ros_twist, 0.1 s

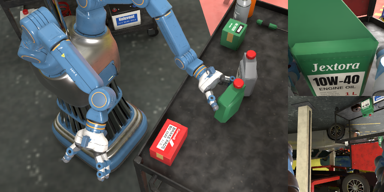R 559 -435 1120, 19 -76 -62, 98 19 7, 115, tips 0 -70 116, 15 68 117, -15 69 117. L 753 115 988, 97 -19 -15, -19 -98 1, 105, tips 0 67 118, 13 -61 118, -17 -61 118. Camera 1012 -610 2155, -37 39 -84, 79 60 -7

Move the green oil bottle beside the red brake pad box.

right_twist: {linear: {x: 0.000, y: 0.000, z: 0.000}, angular: {x: 0.00, y: 0.00, z: 0.00}}
right_gripper: {position: 0.115}
right_thumb: {thumb_x: 0.000, thumb_y: 0.000, thumb_z: 0.000}
right_index: {index_x: 0.000, index_y: 0.000, index_z: 0.000}
right_middle: {middle_x: 0.000, middle_y: 0.000, middle_z: 0.000}
left_twist: {linear: {x: -0.187, y: -0.114, z: 0.002}, angular: {x: 0.03, y: 0.02, z: 0.38}}
left_gripper: {position: 0.090}
left_thumb: {thumb_x: 0.000, thumb_y: 0.000, thumb_z: 0.000}
left_index: {index_x: 0.000, index_y: 0.000, index_z: 0.000}
left_middle: {middle_x: 0.000, middle_y: 0.000, middle_z: 0.000}
